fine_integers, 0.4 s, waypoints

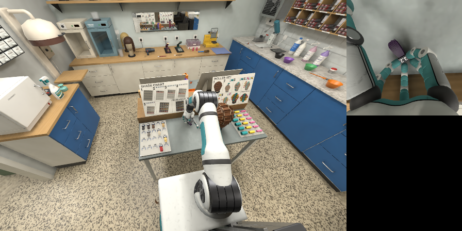R 695 -104 21, 0 0 -100, 84 54 0, 93, tips 0 -119 127, 17 -3 144, 13 18 146, -13 18 147, -17 -3 144. Base. Head -11 48. Camera 22 171 906, 65 -13 -75, -19 -98 0
69471,-10419,2085,-15075,-27523,45,9276,0,-11860,12713,1735,-346,14370,1311,1798,14635,-1265,1836,14686,-1732,-328,14351,0,0,0,-1883,8407

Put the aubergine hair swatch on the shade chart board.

67422,-6092,5449,-15641,-27205,49,9318,0,-11857,12737,385,-212,13603,1360,1875,14693,-1277,1841,14683,-374,-231,13592,1,-6,-4,-1883,8407
